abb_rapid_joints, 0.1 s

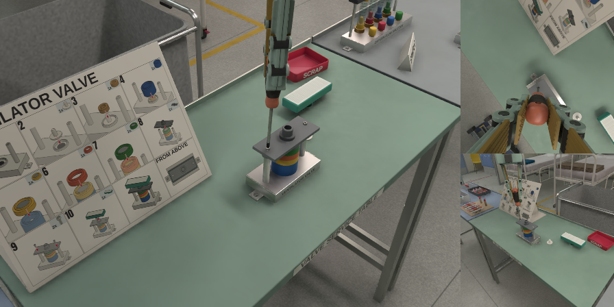R joints -31 45 66 0 69 -16, 836 492 289, 0 0 -100, 74 -68 0, 31. Torso joints 156. Camera 379 1066 736, 53 -54 -66, -71 -70 0
MoveAbsJ [-31.4,44.7,66.4,0.1,68.8,-16.0], vmax, fine, tool0;
g_MoveTo 30.8;
Set_torso [156.5];

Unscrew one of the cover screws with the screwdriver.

MoveAbsJ [-31.3,44.9,66.5,0.2,68.7,-38.3], vmax, fine, tool0;
g_MoveTo 0.0;
